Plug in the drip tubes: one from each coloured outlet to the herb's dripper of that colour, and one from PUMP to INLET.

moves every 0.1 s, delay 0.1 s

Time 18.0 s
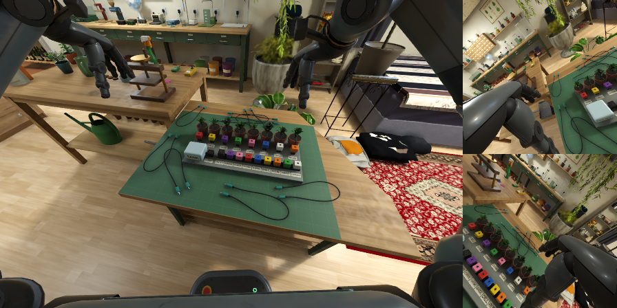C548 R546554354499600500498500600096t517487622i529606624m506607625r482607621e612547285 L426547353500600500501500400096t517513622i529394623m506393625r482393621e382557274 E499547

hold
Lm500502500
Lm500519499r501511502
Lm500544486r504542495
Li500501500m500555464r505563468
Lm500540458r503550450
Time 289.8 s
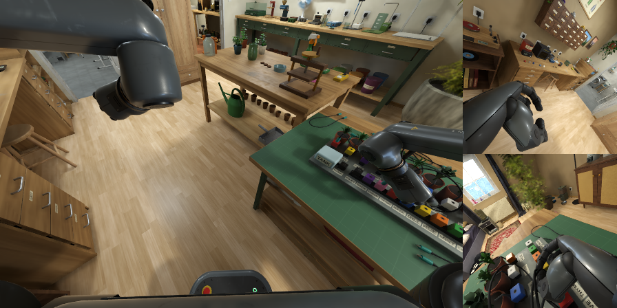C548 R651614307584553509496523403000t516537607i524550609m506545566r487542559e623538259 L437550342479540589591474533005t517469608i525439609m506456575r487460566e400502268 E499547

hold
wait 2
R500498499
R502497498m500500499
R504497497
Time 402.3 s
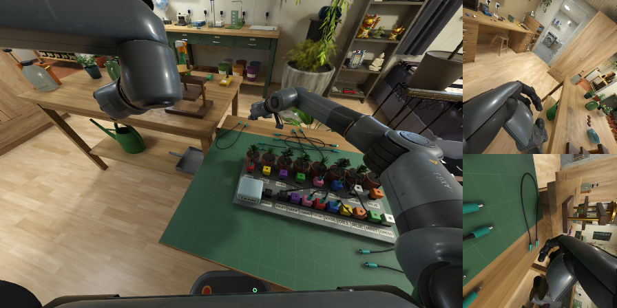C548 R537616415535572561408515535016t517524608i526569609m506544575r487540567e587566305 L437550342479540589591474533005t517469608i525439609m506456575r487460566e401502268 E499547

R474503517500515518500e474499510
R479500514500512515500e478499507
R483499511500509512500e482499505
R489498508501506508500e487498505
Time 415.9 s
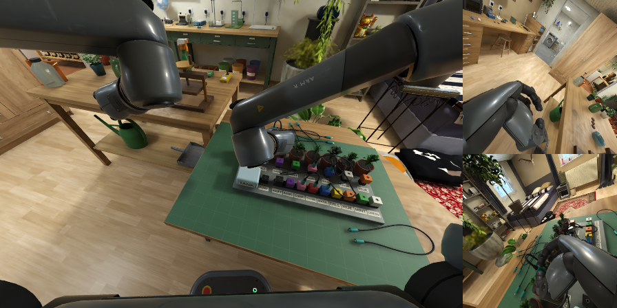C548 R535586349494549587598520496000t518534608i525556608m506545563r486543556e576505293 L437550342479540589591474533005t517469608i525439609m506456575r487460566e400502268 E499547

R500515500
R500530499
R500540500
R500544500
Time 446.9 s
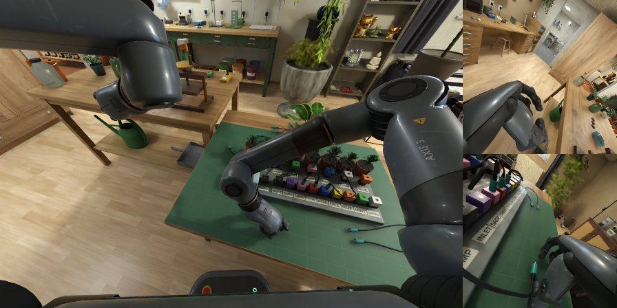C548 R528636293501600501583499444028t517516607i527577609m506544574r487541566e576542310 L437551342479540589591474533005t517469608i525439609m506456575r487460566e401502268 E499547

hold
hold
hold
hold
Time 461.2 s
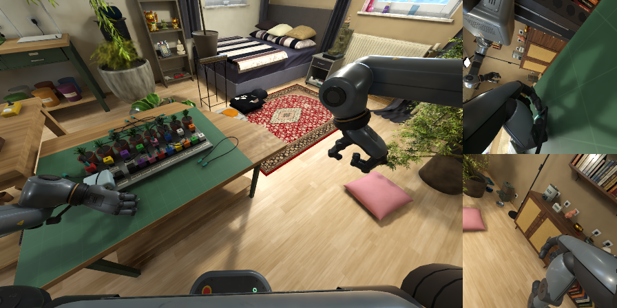C548 R583588318501600501583500444028t517516607i527577609m506544574r487541566e616524267 L415635310535582545410515541004t517468607i525440608m506456575r487460566e374538238 E499547

Lt500496500i500504501
Lt500499499i500502499
Lt501493496i499507496m500500498r500500498
Lt502487493i499512492m500500497r500500497
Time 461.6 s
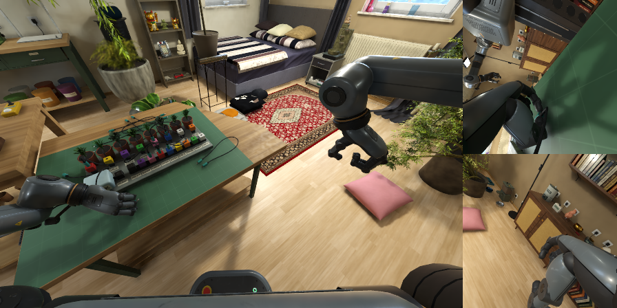C548 R583588318501600501583500444028t517516607i527577609m506544574r487541566e616524267 L415635310534582545410515541000t517465607i525442608m506456575r487460566e374538238 E499547

Lt502486493i499514492m500500497r500500497
Lt503485493m500500497r500500497
Li499515491m500500497r500500497
L500500500m500500497r500500497
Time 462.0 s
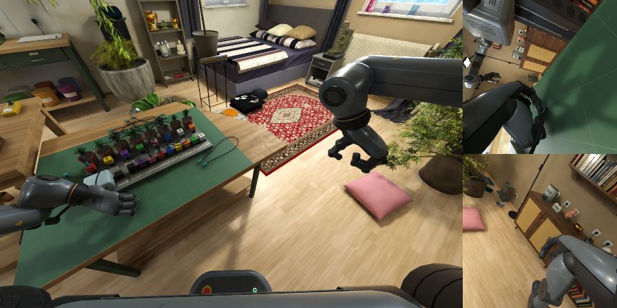C548 R583588318501600501583500444028t517516607i527577609m506544574r487541566e616524267 L415635310534582545410515541000t516464607i525442609m506456570r487460562e374538238 E499547

Lm500500497r500500497
hold
Lm500500497r500499498
L500500500
hold
Lm500499498r500499498
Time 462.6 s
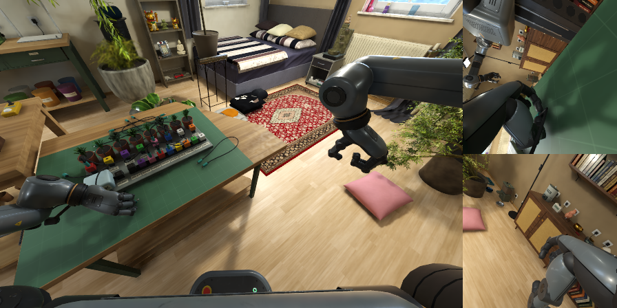C548 R583588318501600501583500444028t517516607i527577609m506544574r487541566e616524267 L415635310534582545410515541000t516464607i525442609m506456565r487459558e374538238 E499547

hold
Lt504486493r500499499
Lt502493497i499508496
Lt500501500i500501500m500501501r500501501
Li500499500r500501501
Lt500502500i500498500
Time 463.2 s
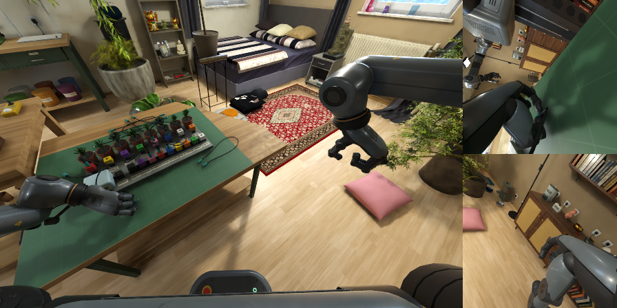C548 R583588318501600501583500444028t517516607i527577609m506544574r487541566e616524267 L415635310534582545410515541000t516465607i525442609m506456564r487458557e374538238 E499547

Lt500502500i500497500
Lt500504500i500496500
Lt501505500i501494500m500500504r500501504
Lt501505500i501494500m500500506r500501505
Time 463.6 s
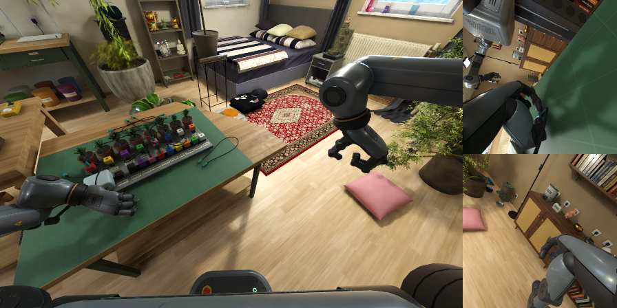C548 R583588318501600501583500444028t517516607i527577609m506544574r487541566e616524267 L415635310534582545410515541004t516468607i525438609m506456565r487459558e374538238 E499547

Li500498500m500500506r500501506
Lm500500506r500500505
Lr500500504
Lt500500501m500500503
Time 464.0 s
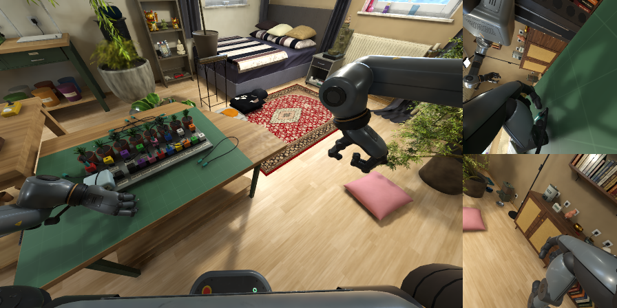C548 R583588318501600501583500444028t517516607i527577609m506544574r487541566e616524267 L415635310534582545410515541010t517472607i526435609m506456573r487460565e374538238 E499547

L501500501
L502501503
L502500503
L501500502
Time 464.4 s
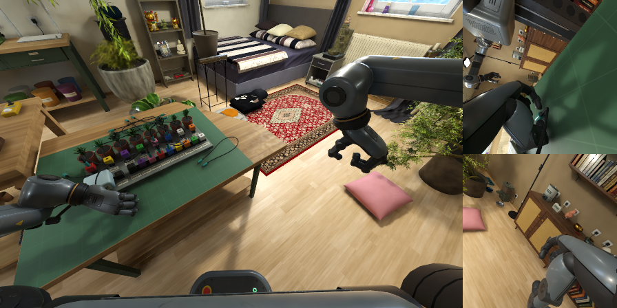C548 R583588318501600501583500444028t517516607i527577609m506544574r487541566e616524267 L415635310535582545410515541009t517472608i526435608m506456575r487460566e374539238 E499547

hold
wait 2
Lt501496500i500505500
hold
hold
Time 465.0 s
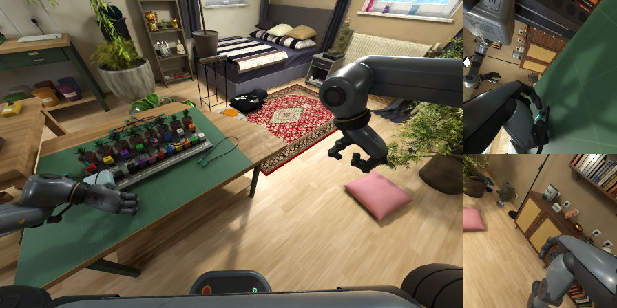C548 R583588318501600501583500444028t517516607i527577609m506544574r487541566e616524267 L415635311534582545410515541006t517470608i525438609m506456575r487460566e374539238 E499547

Lt500498500i500505501
hold
Lt500498500i500505500
Lt500501499i500501499
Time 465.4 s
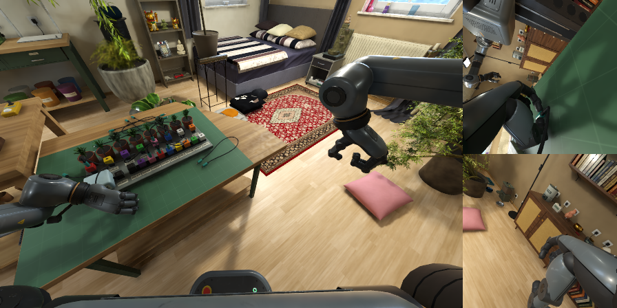C548 R583588318501600501583500444028t517516607i527577609m506544574r487541566e616524267 L416635311535582545410515541002t517467608i525442609m506456575r487460566e374539238 E499547

Lt501495497i500506496m500500499r500500499
Lt502488494i499511493m500500497r500500497
Li499510494
Lt501494498i500506497m500500497r500500497
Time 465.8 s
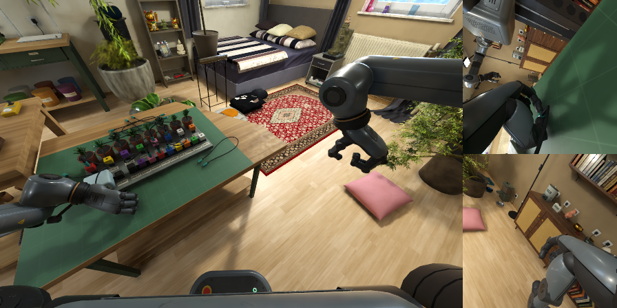C548 R583588318501600501583500444028t517516607i527577609m506544574r487541566e616524267 L415635311534582545410515541000t517466607i525444608m506456573r487460564e374539238 E499547

Lm500500497r500500497
Lm500500497r500500497
Lt501493498i499507497m500500497r500500497
hold
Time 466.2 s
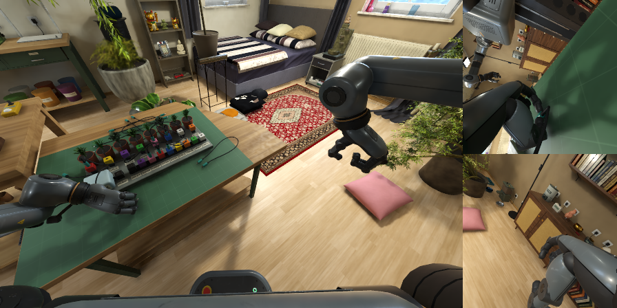C548 R583588318501600501583500444028t517516607i527577609m506544574r487541566e616524267 L415635311534582545410515541000t517466607i525444608m506456569r487460561e374539238 E499547

L500492500501500499500t501492497i499508496m500500497r500499497
L500479500502502498500t502491496i499510495m500500497
L500464500503506498500t502492497i499509495m500500497
L500453500503511499500t502494497i499508495m500499498r500499499
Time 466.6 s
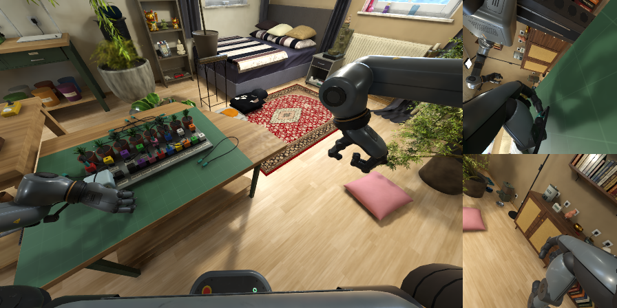C548 R583588318501600501583500444028t517516607i527577609m506544574r487541566e616524267 L415629310537581546411516544000t517466607i525444610m506456566r487459558e375534236 E499547

L501449500503515500500t502493497m500499498
L500449500503518501500t502491496i499510494r500499499
L500451500503519502500t502489495i499511492r500499499
L501453501503518503500t503487494i499513491
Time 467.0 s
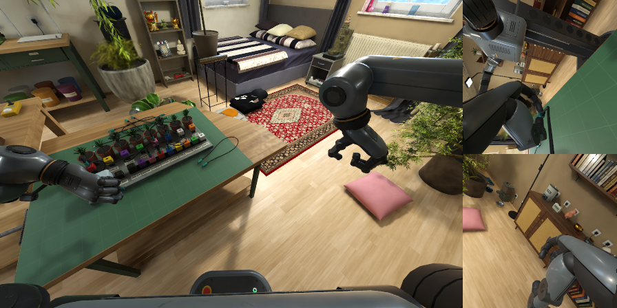C548 R583588318501600501583500444028t517516607i527577609m506544574r487541566e616524267 L416607310546579540424512564000t516466607i525444609m506455563r487458557e377529233 E499547

L501454501502517505500t504486493i499514490
L500454501502517507500t504484492i499516489
L499455503503516509500
L497457506504514511500t504483492i499517489
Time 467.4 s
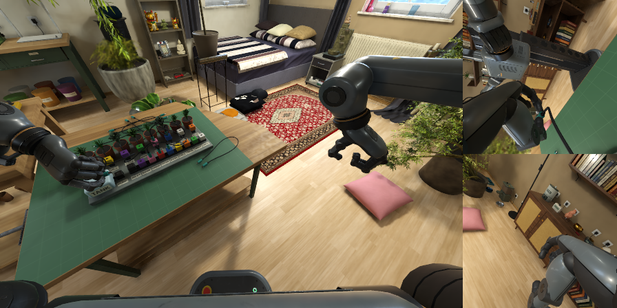C548 R583588318501600501583500444028t517516607i527577609m506544574r487541566e616524267 L415587310548582531442503582000t516466607i525444609m506455563r486457556e377528234 E499547

L493463511505511513500
L488471517505506515500
L485481521504503517500t504486493i499515489
L483491523502502518500t503488494i499514490
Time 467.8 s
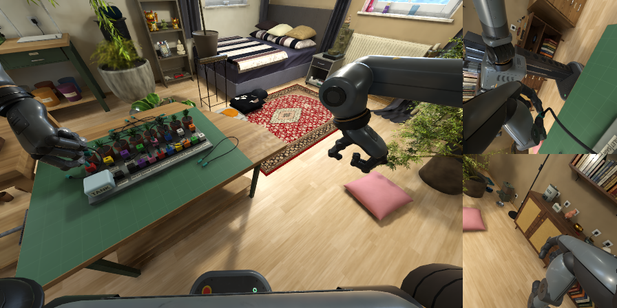C548 R583588318501600501583500444028t517516607i527577609m506544574r487541566e616524267 L411572316534588532455486588000t516466608i525444610m506455563r486457556e376532241 E499547

L483500524500501518500t504486493i499515489
L484505523499500518500t504484492i499516488
L485509520497500519500i499517487e503509529
L487510517496500519500e505505528
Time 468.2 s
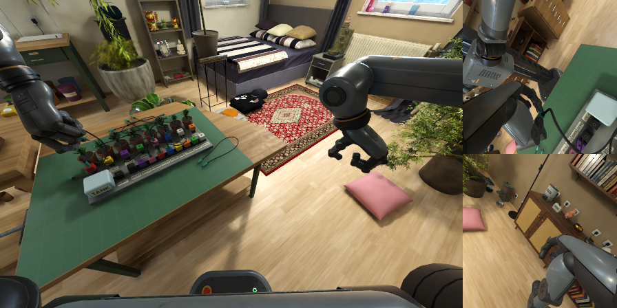C548 R583588318501600501583500444028t517516607i527577609m506544574r487541566e616524267 L403572326510594531462474589000t516466608i525444610m506455563r486457556e376537254 E499547

L489512516495500519500e508497527
L489514515494500518500e510490524
L490513514494500518500e512486523
L491513513494501518500e513487522
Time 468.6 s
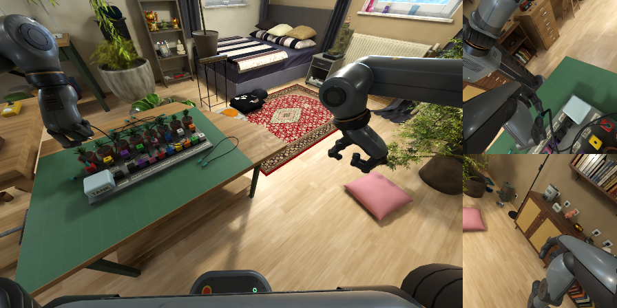C548 R583588318501600501583500444028t517516607i527577609m506544574r487541566e616524267 L397578333484596523470473591000t516466608i525444610m506455563r486457556e381534265 E499547

L490513512495501519500e513489522
L490513512495501519500e514492523
L491514512495501518500e514494521
L491516512495502518500t504482491i499517488e515497523
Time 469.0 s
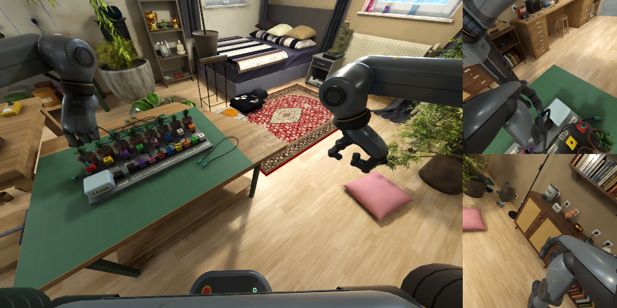C548 R583588318501600501583500444028t517516607i527577609m506544574r487541566e616524267 L391583338457589516479473594000t516466608i525444610m506455563r486457556e387531275 E499547

L492517512495502517500e516498523
L491518512495503518500e519497524
L490520513495504518500t504485492i499516489e522498525
L490522513496504517500t504483491i499517488e521503524
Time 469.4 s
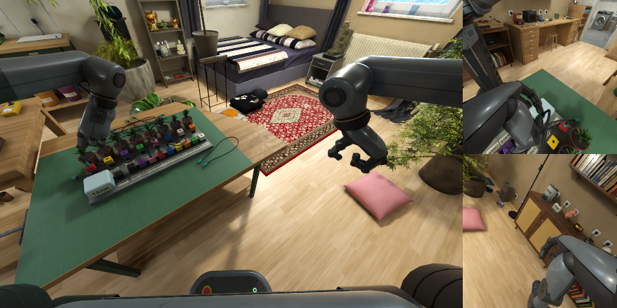C548 R583589318501600501583500444028t517516607i527577609m506544574r487541566e616524267 L386591343436576512490476597000t516465608i525444610m506455563r486457556e395530286 E499547

L490527513496505517500i499518488
L489534513496507515500
L490537511497507510500
L494534507498506505500
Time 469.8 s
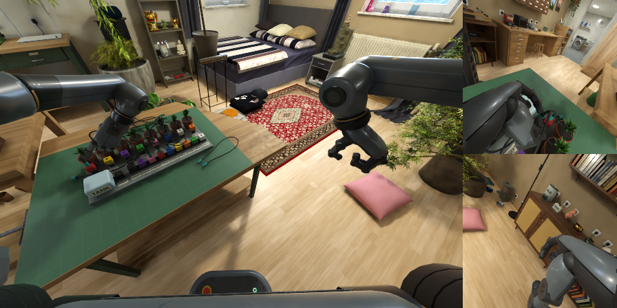C548 R583588318501600501583500444028t517516607i527577609m506544574r487541566e616524267 L381603349421559513503482598000t514464607i525445610m506455563r486457556e403537295 E499547

L498523503498504501500
L500510500
Lt506485493i499516489
Lt505489495i499512492
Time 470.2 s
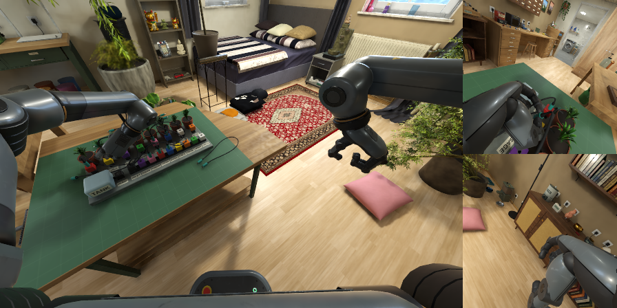C548 R583588318501600501583500444028t517516607i527577609m506544574r487541566e616524267 L380611350420558516508484598000t514464607i525445610m506455563r486457556e404540297 E499547

L500500500t504492497i499509494
hold
hold
hold
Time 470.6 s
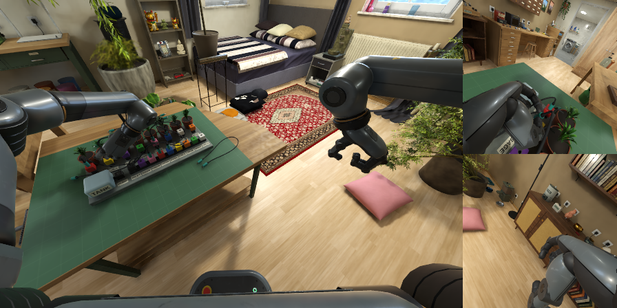C548 R583588318501600501583500444028t517516607i527577609m506544574r487541566e616524267 L380611350420558516508484598000t514465607i525445610m506455563r486457556e404540297 E499547

hold
hold
hold
hold
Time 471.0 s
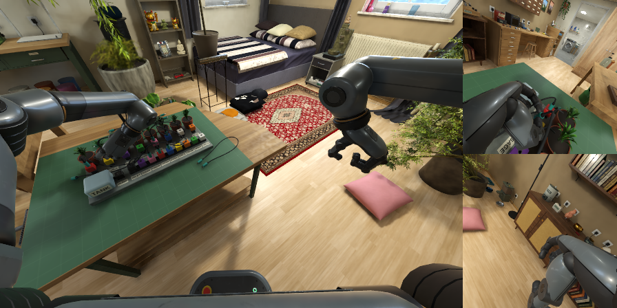C548 R583588318501600501583500444028t517516607i527577609m506544574r487541566e616524267 L380611350420558516508484598000t514465607i525445610m506455563r486457556e404540297 E499547

hold
hold
hold
hold
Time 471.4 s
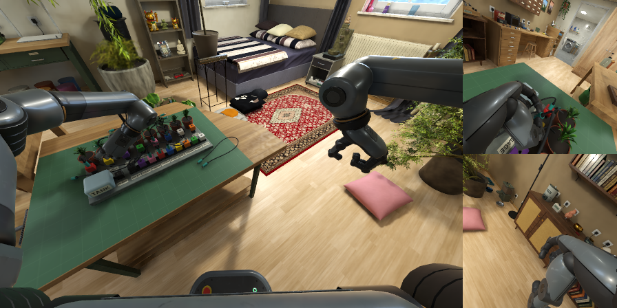C548 R583588318501600501583500444028t517516607i527577609m506544574r487541566e616524267 L380611350420558516508484598000t514465607i525445610m506455563r486457556e404540297 E499547

hold
hold
hold
hold
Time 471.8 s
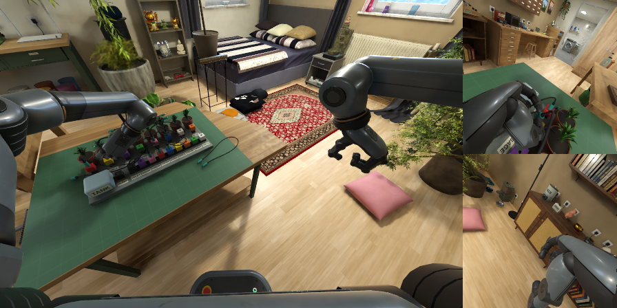C548 R583588318501600501583500444028t517516607i527577609m506544574r487541566e616524267 L380611350420558516508484598000t514465607i525445610m506455563r486457556e404540297 E499547

hold
hold
hold
hold
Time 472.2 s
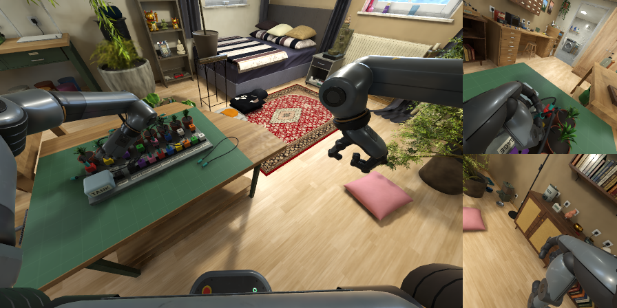C548 R583588318501600501583500444028t517516607i527577609m506544574r487541566e616524267 L380611350420558516508484598000t514465607i525445610m506455563r486457556e404540297 E499547

hold
hold
hold
hold
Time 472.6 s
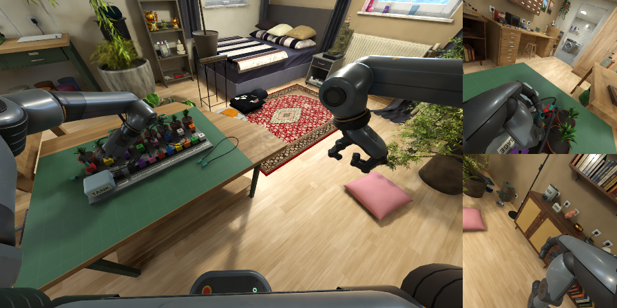C548 R583588318501600501583500444028t517516607i527577609m506544574r487541566e616524267 L380611350420558516508484598000t514465607i525445610m506455563r486457556e404540297 E499547

hold
L496502499503500506500
L492505499505499511500
L491506499506499512500
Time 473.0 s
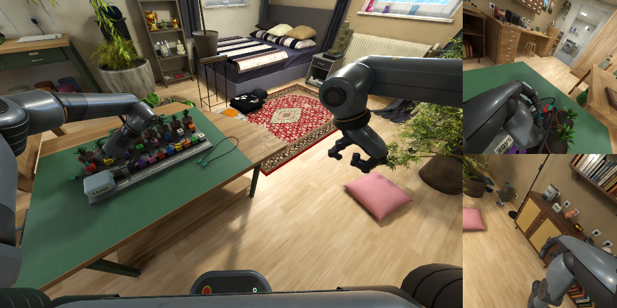C548 R583588318501600501583500444028t517516607i527577609m506544574r487541566e616524267 L378612350415551517509481598000t514465607i525445610m506455563r486457556e404541297 E499547

L492506499506499511500
L495506499504499507500
L498506499501500503500
L500506500
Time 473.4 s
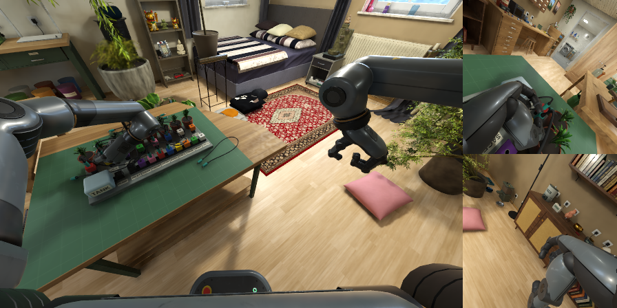C548 R583588318501600501583500444028t517516607i527577609m506544574r487541566e616524267 L376614350410540519510476597000t514465607i525445610m506455563r486457556e406544299 E499547

L501506500
L500506500
L500505500
L501504500
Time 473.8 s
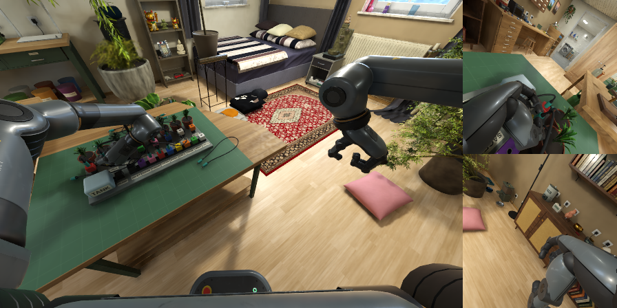C548 R583588318501600501583500444028t517516607i527577609m506544574r487541566e616524267 L376617350410540519510476597000t514465607i525445610m506455563r486457556e406545299 E499547

L502504499t504491496i499510493
L502505499t504489495i499512492
L501505500t504487494i499514491
L501505501t504486493i499515490
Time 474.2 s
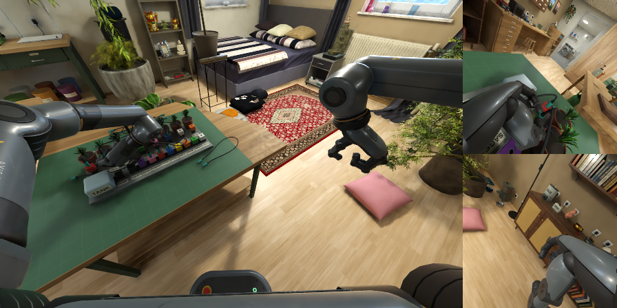C548 R583589318501600501583500444028t517516607i527577609m506544574r487541566e616524267 L376617350410539519510476597000t515465607i525444610m506455563r486457556e406546300 E499547

Lt504484492i499516488
Lt505483491i499518487
hold
hold
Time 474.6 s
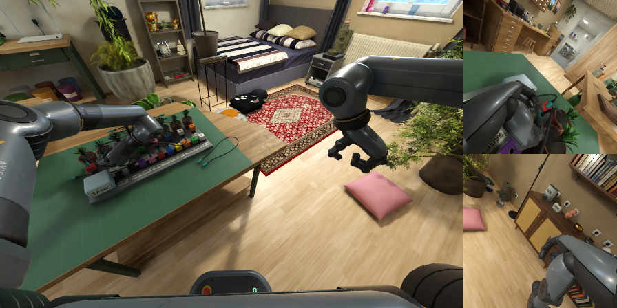C548 R583589318501600501583500444028t517516607i527577609m506544574r487541566e616524267 L376617350410539519510476597000t515465607i525444610m506455563r486457556e406546300 E499547

L500507500t505480489i498520484
L501508500t507473483i498526477r500500501
L501508500t507472482i498527476
hold
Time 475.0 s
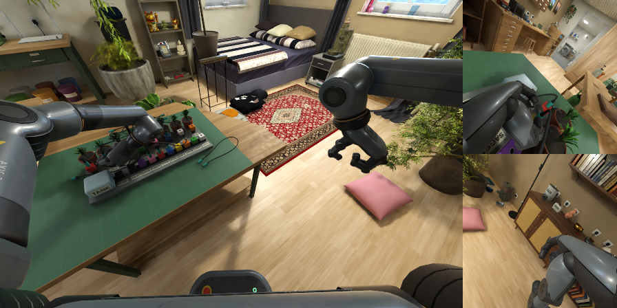C548 R583589318501600501583500444028t517516607i527577609m506544574r487541566e615524267 L376617350410539519510476596000t514464607i525445610m506455563r486457557e406546300 E499547

Lt509472482
hold
hold
L499504499
